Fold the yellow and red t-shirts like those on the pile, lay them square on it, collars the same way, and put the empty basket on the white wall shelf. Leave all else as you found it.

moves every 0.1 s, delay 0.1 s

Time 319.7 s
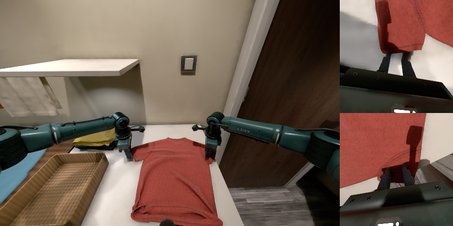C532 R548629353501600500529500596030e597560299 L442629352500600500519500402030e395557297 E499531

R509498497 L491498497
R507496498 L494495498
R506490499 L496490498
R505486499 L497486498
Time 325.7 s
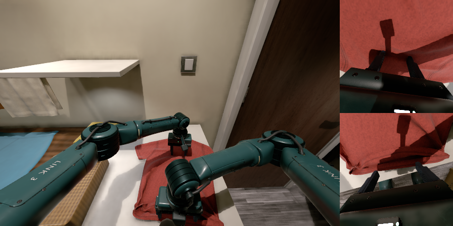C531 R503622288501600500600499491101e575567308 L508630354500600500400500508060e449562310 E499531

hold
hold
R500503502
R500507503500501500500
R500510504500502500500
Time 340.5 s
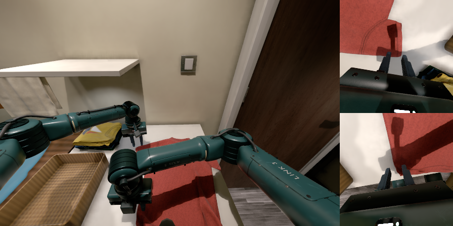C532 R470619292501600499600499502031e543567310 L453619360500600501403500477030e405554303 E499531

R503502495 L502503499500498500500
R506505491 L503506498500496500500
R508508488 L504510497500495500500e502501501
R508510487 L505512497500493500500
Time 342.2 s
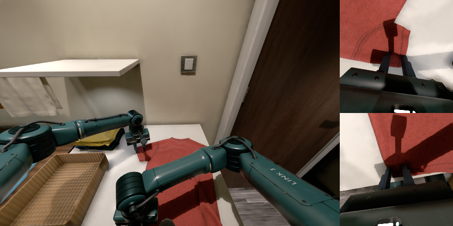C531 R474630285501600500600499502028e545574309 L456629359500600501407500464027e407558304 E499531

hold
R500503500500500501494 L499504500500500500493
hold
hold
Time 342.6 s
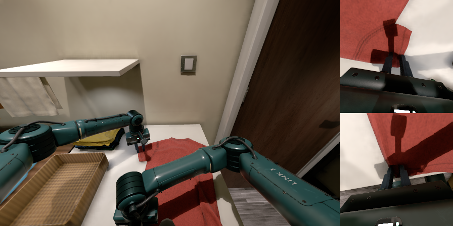C531 R474630285501600500600499502018e545574309 L456629359500600501407500464018e407558304 E499531

hold
R500503501500500500493 L499504499499500500494
hold
hold
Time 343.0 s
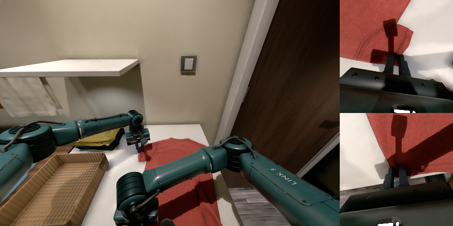C531 R474630285500600500600500502012e545574309 L456629359500600501407500464012e407558304 E499531

hold
R500503500499500500496 L500504499500500500496
hold
L499503500
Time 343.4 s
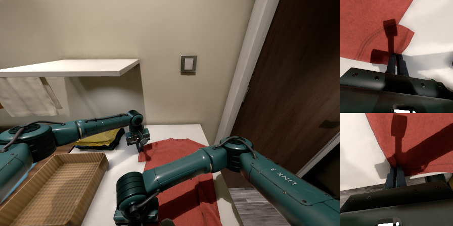C531 R474630285500600499600500502006e545574308 L456629359500600501407500464006e407558304 E499531

hold
hold
R500502500500500500495 L500503500499500500495
hold
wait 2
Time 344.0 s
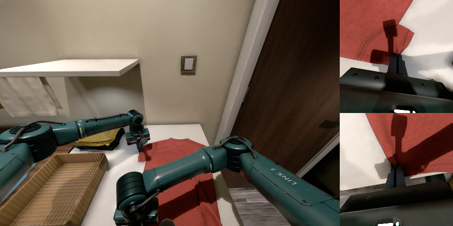C531 R474630285500600500600500502004e545574308 L456629359500600500407500464003e408558304 E499531

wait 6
R499497501 L498498499
R496493501 L495492499
R493492501 L491490500
R491494501500500499500 L489492500501500499500
R489496501 L486496499501499499500
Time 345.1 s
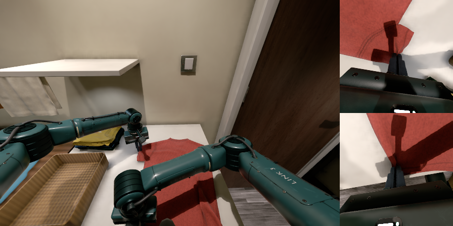C532 R473628285500600499600500502004e544573308 L454627359500600500407500464003e406557303 E499531

R487498501500499498500 L484498499
R486499501 L483499499500499499500
R486500501501499499500 L482499499
R485500501501499499500 L479500498500499499500e486496492
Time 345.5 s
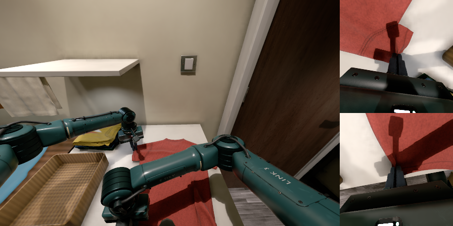C532 R468627285503600499600497503004e538572308 L448625358502600501407502463003e400556300 E499531

R484500500500499499500 L477500498501499498500
R483500500500499499500 L477500498501499498500
R484500500500499499500 L478500498
R487501500 L482500499500499500500
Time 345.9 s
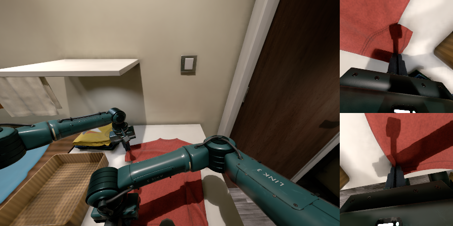C532 R461626285504600500600496504004e531571306 L439625357504600502408505462003e394555296 E499531

R490501500 L486500499
R494500500 L492500499
hold
R500500500500500499500
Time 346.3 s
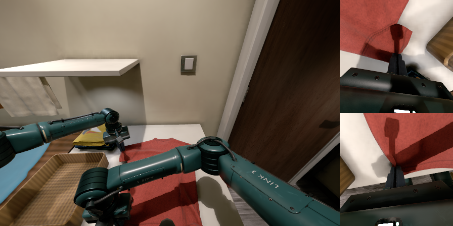C532 R457627285505600500600495505004e527571305 L433625357504600502408505461003e390555294 E499531

hold
hold
R501499501500500501500 L504496500500501500500
R502497501500500502500 L509492501500502501500
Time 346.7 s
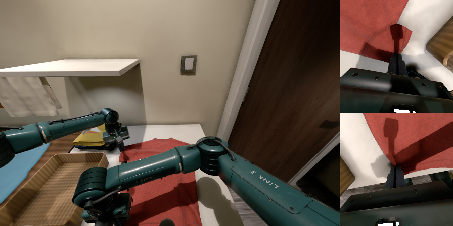C532 R457627285506600500600494505004e526570305 L432625357504600502408505461003e390555294 E499531

R503495500500500504500 L514488501501504503500
R503494500500500504500 L517486501501505504500
R503494500500501504500 L518485500501505504500
R504495500500501504500 L518486500500504504500
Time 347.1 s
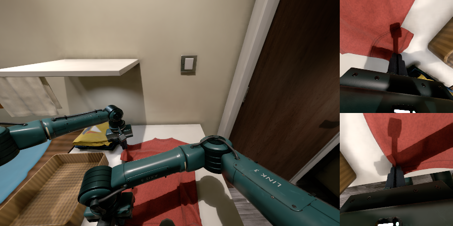C532 R458625286501600500600499505004e529570306 L438621357501600503406502466003e393553296 E499531

R504495500499501504500 L518486500500504504500
R504495500499501504500 L519486501500505504500e514490509
R504495500500500505500 L519486501501505505500e514488509
R505495500500500505500 L519487500501505505500
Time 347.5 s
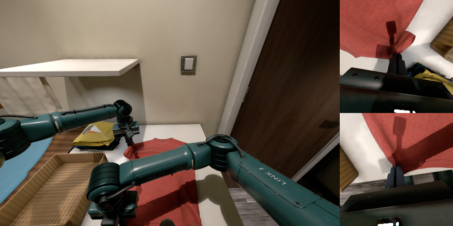C532 R459623286495600499600505503004e534571307 L445615357495600503404496472003e398551300 E499531

R505495500500501505500 L519487499501506506500
R505494500500501505500 L519484500501506506500
R505494500499500505500 L520485500501506506500
R506495501499500505500 L520487501501506506500
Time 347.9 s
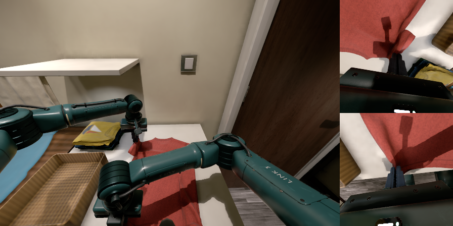C532 R461620286488599500599512503004e539571308 L454608357487599506403489480002e405546304 E499531

R506496500500501505500 L520489501502506506500
R506497499500501506500 L519492500502506506500
R505498500500501506500 L520496500501506506500
R505500500499500506500 L520500500501506506500
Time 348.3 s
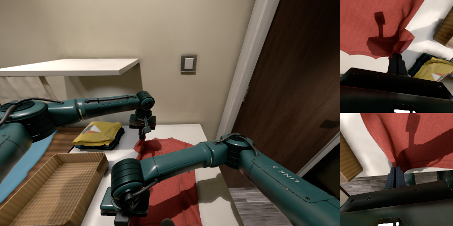C532 R464618286480598499598520502004e546572309 L462603357479597510403481488002e414543307 E499531

R506501500499500506500 L520504500502506506500
R506503500500500506500 L520508500502505506500
R506504500500500506500 L520511500502505506500
R506505499500500507500 L520513500502506505500e523502504
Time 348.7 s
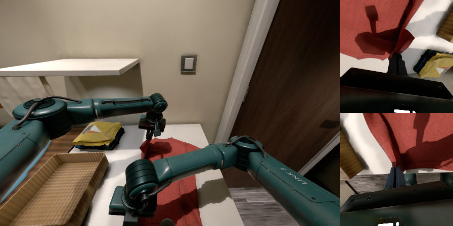C532 R466618286472596499596528501004e553574309 L470605357472595514404472495002e423543310 E499531

R506505500500500507500 L519515500502506505500
R505506500500500506500 L519515500502506505500
R505506500500500506500 L519515499502505505500
R505505500500500506500 L519514500502505505500
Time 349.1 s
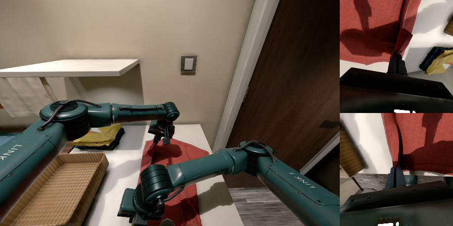C532 R468621286463593499593537502004e561578307 L478611357465592519407464502002e434546311 E499531

R505504499499500506500 L518514499502504505500
R505505499499500506500 L518514500502504504500
R505505500500500506500 L517515500502504504500
R505506500500500506500 L517516500502504504500
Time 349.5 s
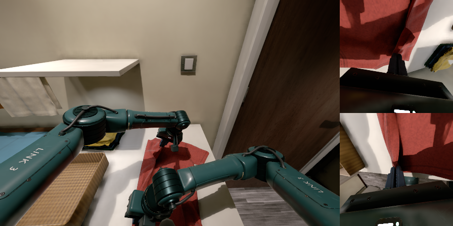C532 R471624285455589498589545501004e568581304 L486617357460589524410458507002e444549311 E499531

R504505500500500506500 L516515499502503503500
R504505500500500505500 L514514499502503503500
R503504500500501504500 L511511500502503503500
R502504500500500503500 L508509500
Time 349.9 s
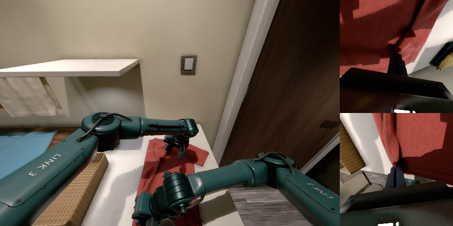C532 R473626286448586499586552502004e575584301 L493623357457586528412453510002e453554310 E499531

R501502500500500502500 L504505500
hold
hold
hold
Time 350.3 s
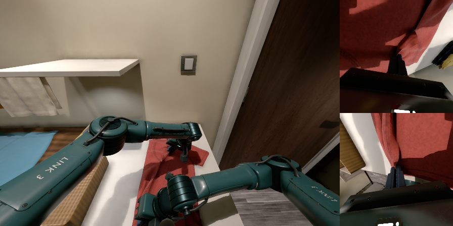C532 R473627286446584499584554501004e577585299 L495626357456585530413451510002e456556309 E499531

R500500500500500500515 L501500500500500500515
R500500500500500500506 L501500500500500501507
hold
hold
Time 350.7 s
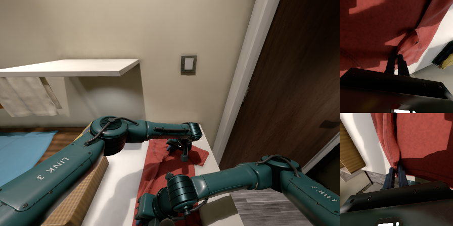C532 R473627286446584499584554501009e577585299 L495626357455584530414451510009e456556309 E499531

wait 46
R501499500500500500510 L501499500500500499510
R502498500500500499500 L502499500
R504496501500500498510 L503496500500501499510
R505493500500500498500 L505493500499501498500
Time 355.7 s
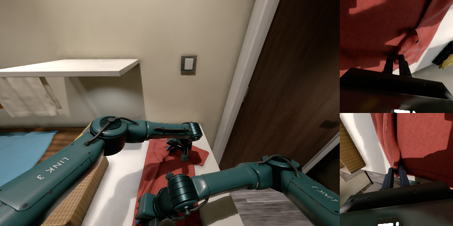C532 R474627286446584499584554501020e577585300 L496625357456585530413451510019e456556309 E499531

R507490500500500498500 L506489500
R508488501500500498500e503488505 L507487500500500498500
R508488501500500498503 L508487499500500498503
R507490500500500498500 L506490499499500498500
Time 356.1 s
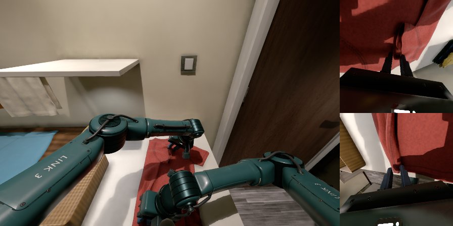C532 R476623286449586499586551501021e578581301 L498621357459586530412454512021e456554309 E499531

R510492499500500497500 L502492498499500498500
R518494497500501496500 L494493496498500496500e486491504
R528494496500502495500 L487493493497499493500
R537494495500502493500 L482493491496499491500
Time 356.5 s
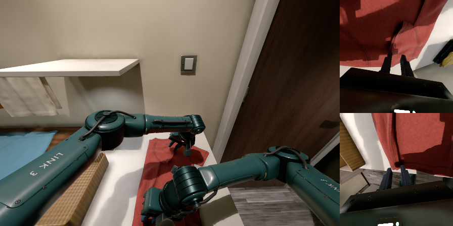C532 R481619285452588499588548501024e581578302 L499617356462588528410458513024e454551310 E499531

R541493498500503491505e526482493 L481492489496499491505
R541494500500503490500e526480493 L480493488496499490500
R540495504500503490500 L480494487495499490500
R538497509499503491497 L480495487495498490497
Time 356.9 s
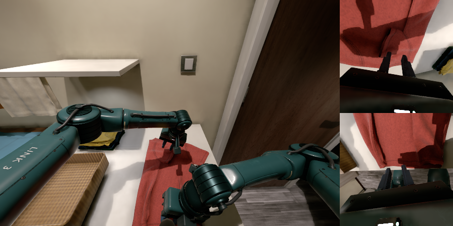C532 R498616284463593501593537497029e592571299 L491615351474594523405471513029e437548311 E499531

R535497514499504491500 L480496486495498491500
R533498518499504492500 L481498483496498493500
R533498523500504493500 L483499476496498494500
R535498525500505494500 L485499468496498495500
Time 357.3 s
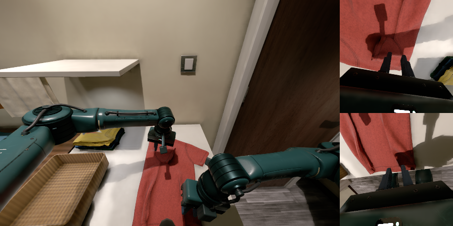C532 R513614289474597501596526491026e602565293 L483613345486598516402484512026e421548309 E499531

R535499526499505494500 L488500463496498495500
R535500526499505494500 L493500460496497495500e477500492
R533499526499505493500e515488487 L499500460496497494500
R531499524500506493500e511488490 L504499461496498495500
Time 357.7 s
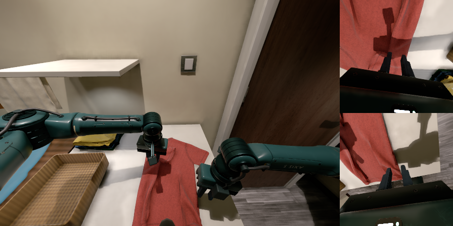C532 R528614300483598502597517484026e612560285 L478613330494599510401493510026e409548305 E499531

R527500524500506494500 L509500464496498496500
R523501525499505495500 L515500468497497497500
R518502529499505495500 L521501469497497498500
R512502534499506496500 L524502467497497500500
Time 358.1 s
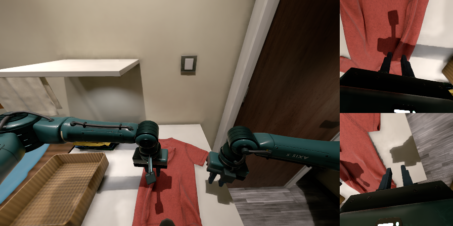C532 R540613310491600501597509476026e615557282 L481613315500600506400500506026e407549304 E499531

R507503538499506496500 L526502466498497500500
R504503541499506496500 L527502466498497500500
R502504540500506496500 L527503468498497500500
R501504538500506496500 L527503470498497500500
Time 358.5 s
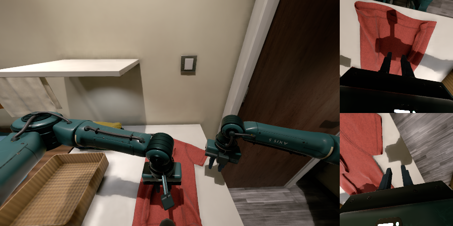C532 R544614325497600500595503468026e610557287 L492614300500600503400500502026e418552308 E499531

R500506535500505497500 L528504473498498499500
R499507532500505499500 L531506478e536504504
R499508529500505500500 L533508484
R499508527501504500500 L535509488500500500500
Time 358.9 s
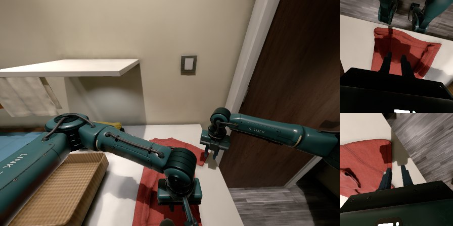C532 R544616340500600499592499460026e603558294 L504616289500600500400500498026e433554311 E499531

R498508522501503500500 L532509492
R498506517501503500500 L525507495
R499504511 L516504498
L507502499
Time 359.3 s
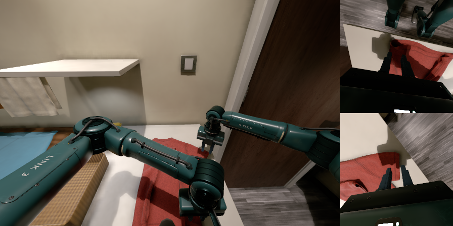C532 R543620350500600499589499455026e597560298 L517620285500600500400500498026e447557310 E499531

hold
hold
R500500500 L500500500
R500502500 L501502500500500500503
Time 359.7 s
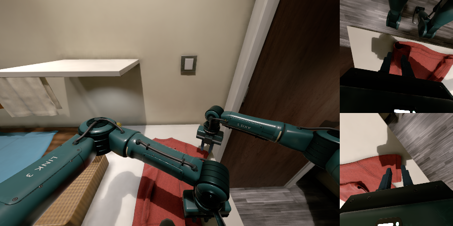C532 R543620351500600500589500455026e597560299 L519620285500600501400500498026e449557310 E499531

R499506500 L501507500
R499510500500500500503 L501512499500500500495
R499514500 L501515499
R500516500500500500495 L501516498
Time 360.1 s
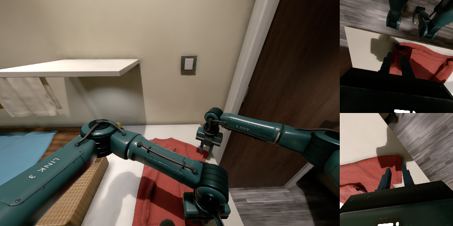C532 R543623351500600500589500455029e596561299 L519624285500600500400500498022e449559310 E499531

R500516499 L501515498
R499514499 L500513499
R499511500 L500510500
R500507500 L500507500
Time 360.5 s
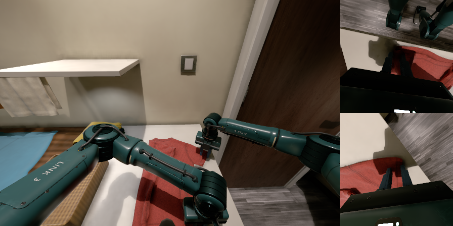C532 R543629351501600500589499455024e596564299 L519630284500600501400500498021e450562309 E499531

hold
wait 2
R500505500499500500495 L499503500499500500496
R499505501499500500490 L498504500499500500490
R498504501 L498504500
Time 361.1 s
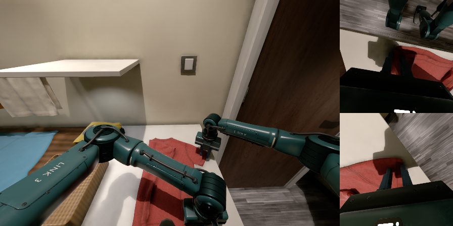C531 R543630351501600500589499455020e595564299 L519631285500600501400500498018e450563309 E499531

R498504501500500500495 L498504500500500499497
R497504501 L497504500
R498504501500500500497 L497504500500500500497
R498504501 L497504500
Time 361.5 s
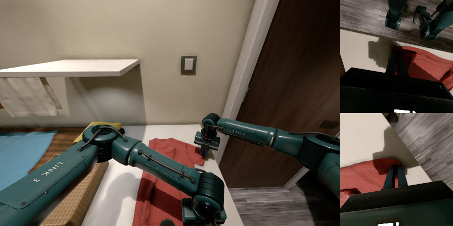C531 R542629352501600500589499455010e594564300 L519631285500600501400500499007e449563309 E499531

R498504501499500500495 L497504500
R497504501
L496504500
hold
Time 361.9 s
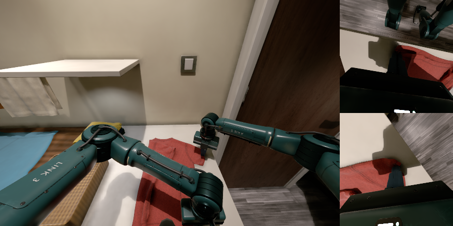C531 R541629352501600499589499455000e593564300 L518631285500600501400500499003e448563309 E499531

R499504500
hold
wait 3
R499500500
R500497500500500500514
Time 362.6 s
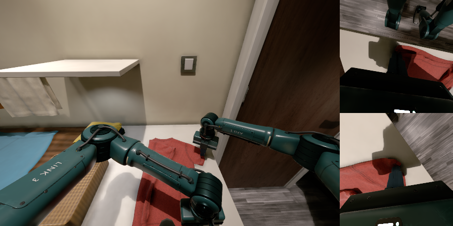C531 R541629352501600499589499455000e593564300 L517631285500600501400500499003e448563309 E499531

R500493500500500500507e502494500
R500489500500500501515e503492500
R500489500
R501491500500500500519
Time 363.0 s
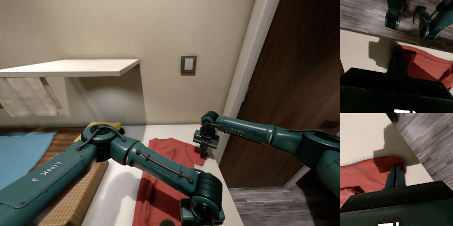C532 R541627352500600499589499455008e594563300 L517631284500600501400500499003e448563309 E499531

R501493499
R501495498500500500507
R501497498
R501498498
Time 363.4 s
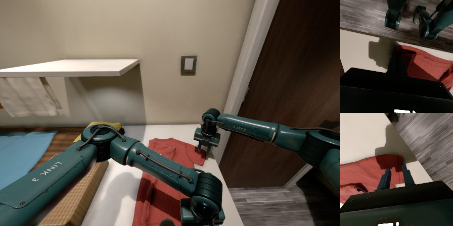C532 R541623352500600500589500455032e595561300 L517631284500600501400500499003e448563309 E499531

hold
hold
hold
R500503501
R499507501500500500503
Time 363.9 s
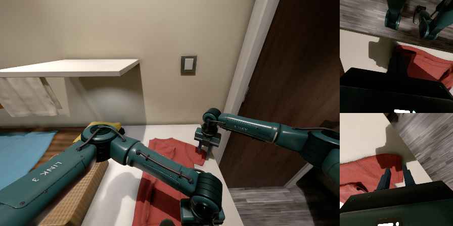C532 R541623351500600500589500455032e595561300 L517631284500600501400500499003e448563309 E499531

R498510501
R498512501500500500496
R498512501
R498511501
